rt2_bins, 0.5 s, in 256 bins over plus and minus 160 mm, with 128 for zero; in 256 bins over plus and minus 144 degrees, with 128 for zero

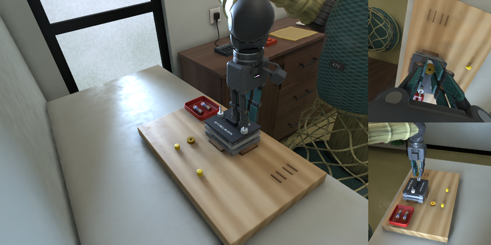R 700 170 145, 1 0 -100, 98 19 1, 20. Camera 982 591 504, -22 -77 -60, -93 35 -11

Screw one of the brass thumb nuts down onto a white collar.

0 128 128 124 128 128 128 255
